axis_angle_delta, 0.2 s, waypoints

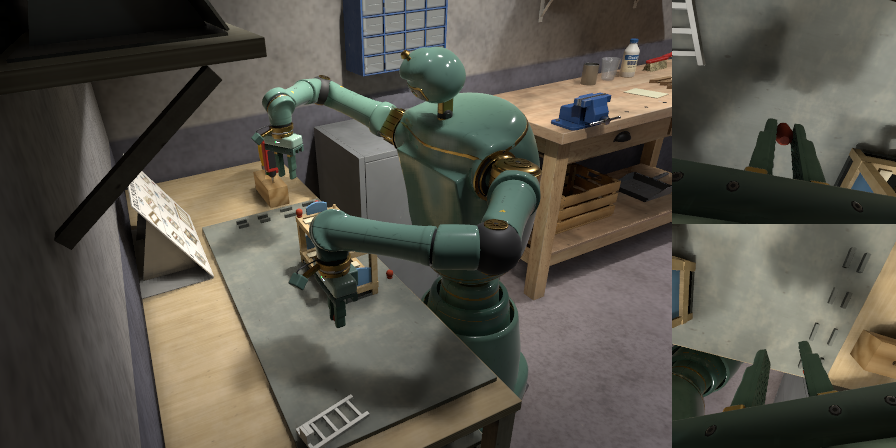R 458 -312 198, 0 0 -100, 50 -87 0, 33. L 561 257 105, 1 0 -100, -1 -100 0, 17. Base. Camera 852 991 763, -33 -81 -48, -91 41 -7

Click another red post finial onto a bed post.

right position: 0.0 0.0 0.0
left position: -1.9 -4.5 8.5; rotation: 0.32 0.91 -0.24 0.4; gripper: 0.0
base: 0.0 0.0 0.0
